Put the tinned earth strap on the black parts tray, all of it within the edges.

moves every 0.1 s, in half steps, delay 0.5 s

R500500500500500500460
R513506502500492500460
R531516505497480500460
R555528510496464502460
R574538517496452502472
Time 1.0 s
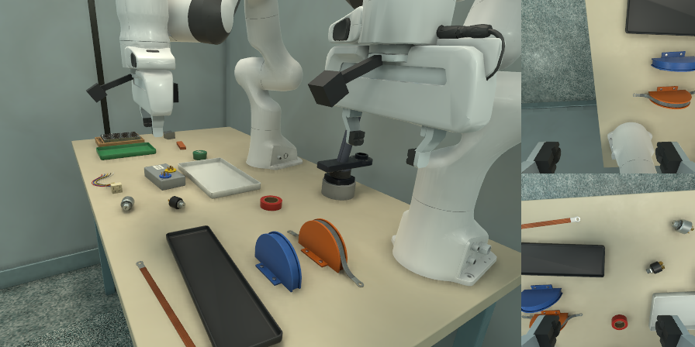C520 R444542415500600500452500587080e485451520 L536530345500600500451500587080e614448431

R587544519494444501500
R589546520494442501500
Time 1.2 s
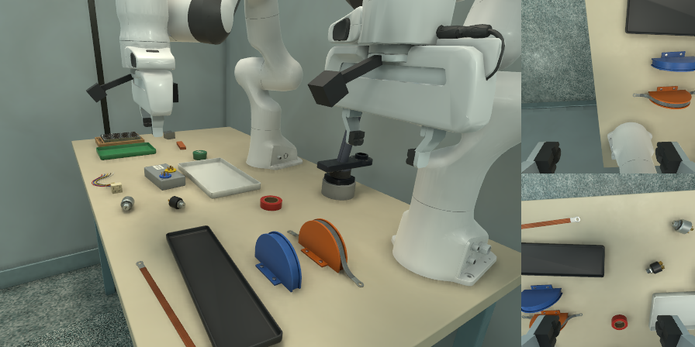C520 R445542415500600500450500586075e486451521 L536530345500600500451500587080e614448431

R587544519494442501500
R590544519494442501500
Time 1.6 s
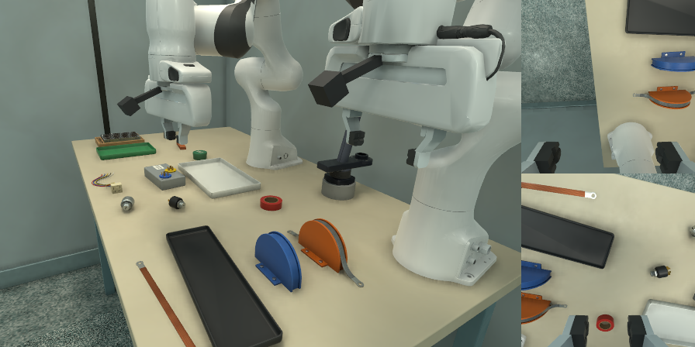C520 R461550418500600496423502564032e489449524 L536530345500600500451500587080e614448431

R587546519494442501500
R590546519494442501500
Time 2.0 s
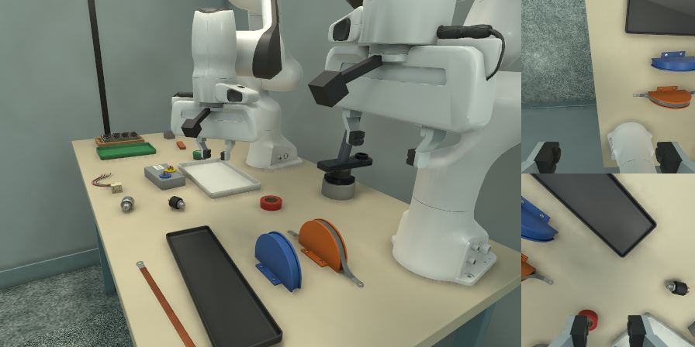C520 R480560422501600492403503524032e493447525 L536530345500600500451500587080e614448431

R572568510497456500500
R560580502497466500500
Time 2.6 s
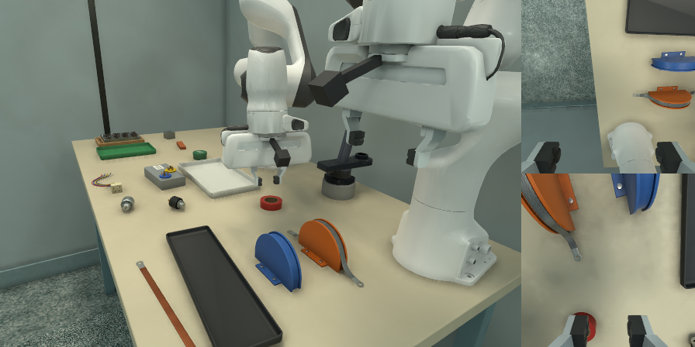C520 R508578427506599489407501462032e495451518 L536530345500600500451500587080e614448431

R510526497
hold
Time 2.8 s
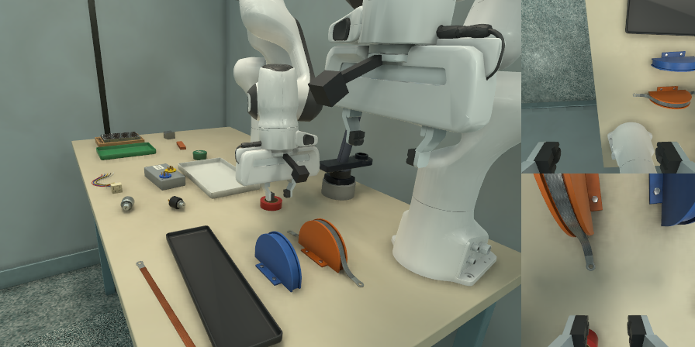C520 R513587427506599489412500453032e494456511 L536530345500600500451500587080e614448431

R498500499
hold
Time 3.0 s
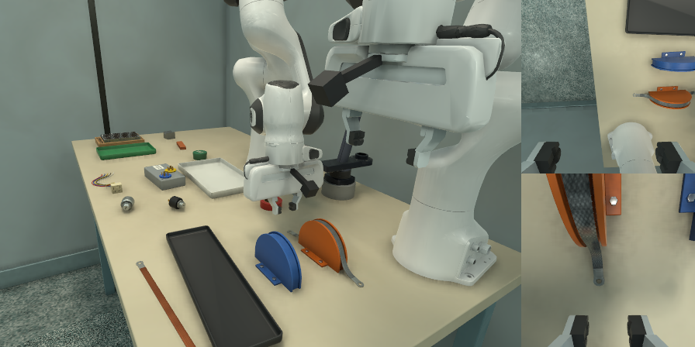C520 R516594427507599489415500448032e494460506 L536530345500600500451500587080e614448431

R500500500500500500494
R508510493
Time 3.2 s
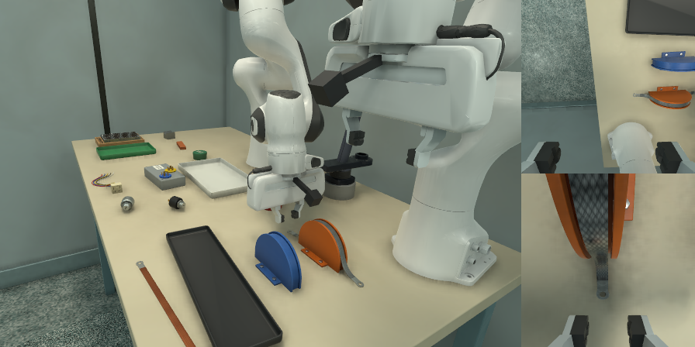C520 R518597426507599489416500446032e495462503 L536530345500600500451500587080e614448431

R517528483
R516534485
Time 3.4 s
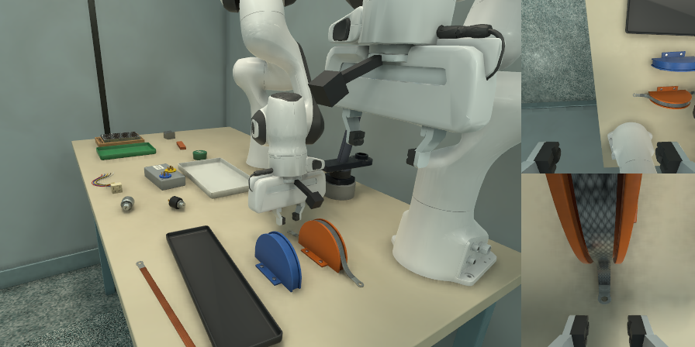C520 R517597426507599488415500447032e495462503 L536530345500600500451500587080e614448431

R506524492
R500512497
R500506500 L500500500
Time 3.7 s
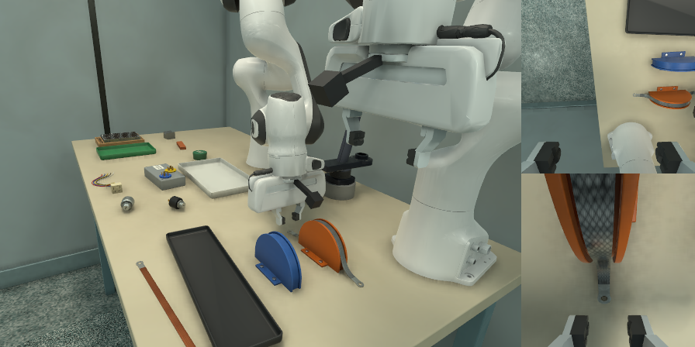C520 R518597426507599488415500447029e495463502 L536530345500600500451500587080e614448431

R500506500
R500506500
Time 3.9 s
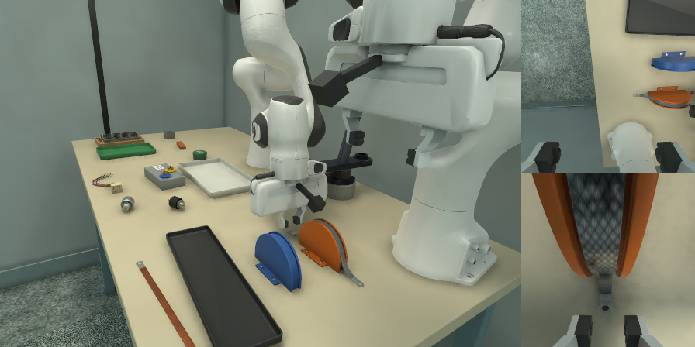C520 R520601424507599489415500447026e496466499 L536530345500600500451500587080e614448431

R500506500498500499483
hold
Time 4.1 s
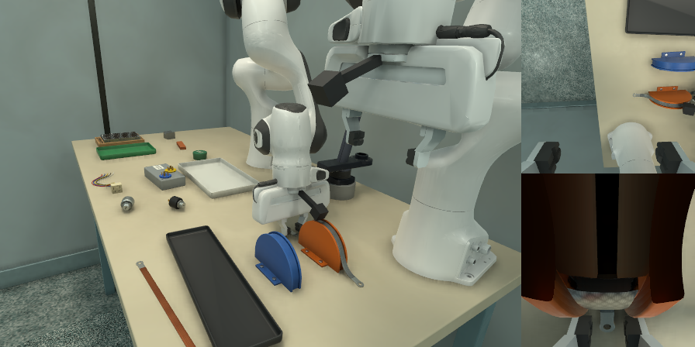C520 R520603424507599489415500447026e496467498 L536530345500600500451500587080e614448431

R500506500500500500500
hold
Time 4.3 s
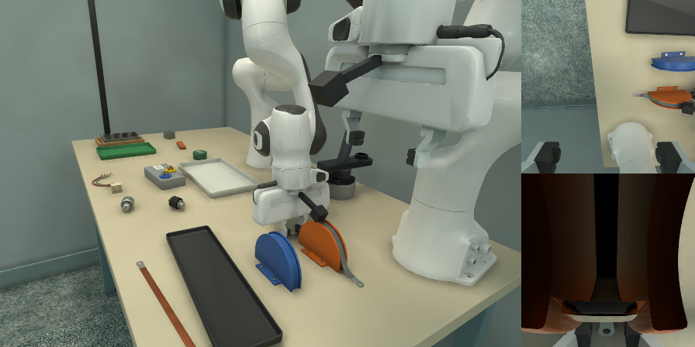C520 R520604424507599488415500447026e496468498 L536530345500600500451500587080e614448431

hold
R500500500
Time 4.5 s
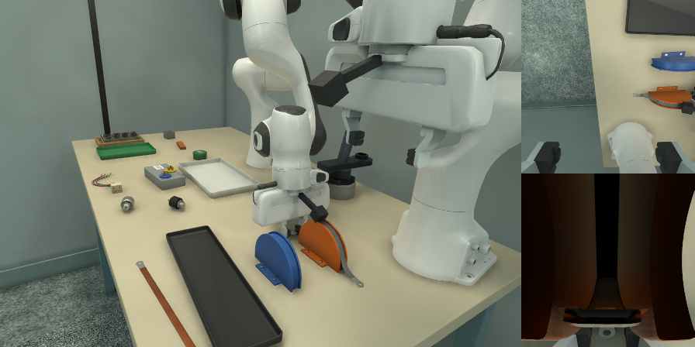C520 R520604423507599488415500447026e496468498 L536530345500600500451500587080e614448431

R500490500500500500496
R501468498
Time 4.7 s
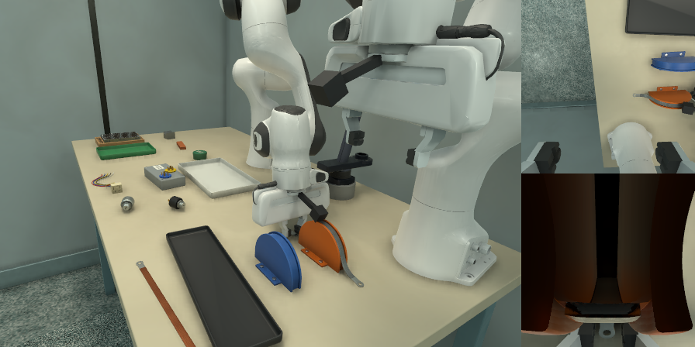C520 R520604424508599488415500447012e496468498 L536530345500600500451500587080e614448431

R502446494
R504428491
R508416489
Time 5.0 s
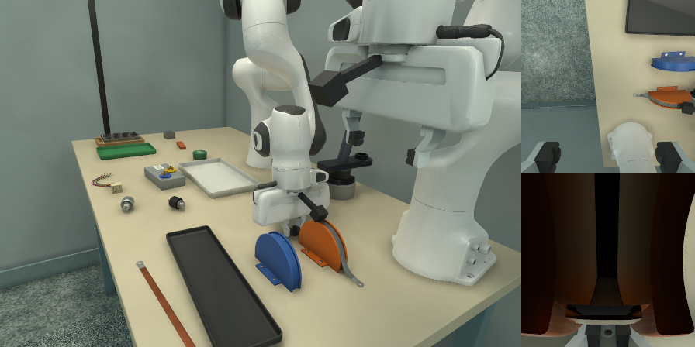C520 R520604424508599488415500447012e496468498 L536530345500600500451500587080e614448431

R513410479
R518410471
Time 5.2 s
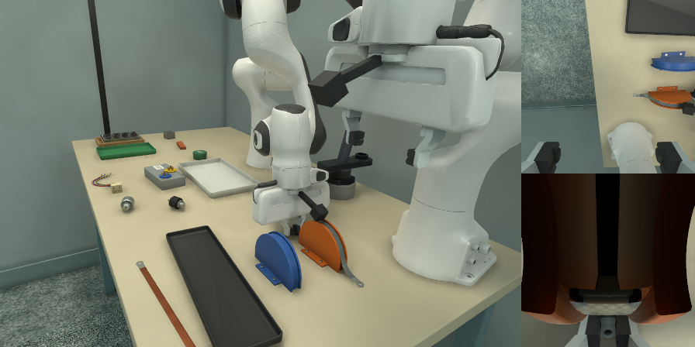C520 R520601424508599488415500447012e496466500 L536530345500600500451500587080e614448431

R518422471
R516436475
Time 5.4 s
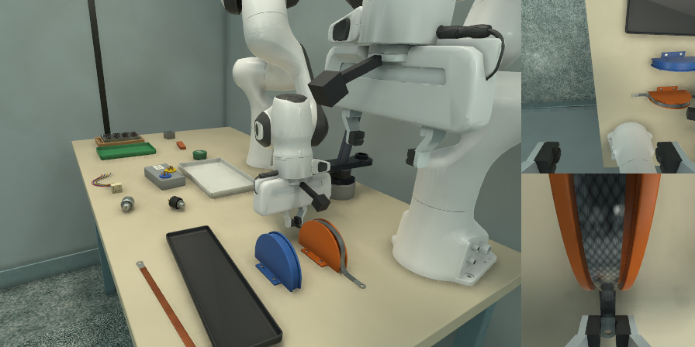C520 R521593423508599488415500447012e496461504 L536530345500600500451500587080e614448431

R510462483
R506482492
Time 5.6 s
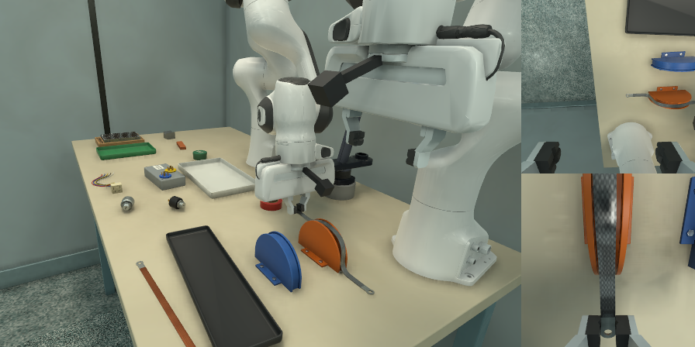C520 R522584421507599487415500447012e496457509 L536530345500600500451500587080e614448431

hold
hold
